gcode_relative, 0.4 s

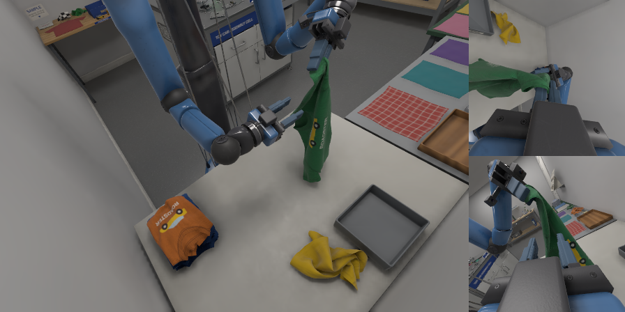R 462 -12 360, 5 100 -3, 94 -6 -33, 41. L 467 62 452, 29 -80 -53, -26 -60 76, 7. Base. Camera 790 -385 796, -56 28 -78, 61 78 -16

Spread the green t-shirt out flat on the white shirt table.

T1 G91 G1 X2.5 Y32.6 Z0.4
T2 G91 G1 X0.0 Y0.0 Z0.0 A0.0 B0.0 C0.0 S7.6
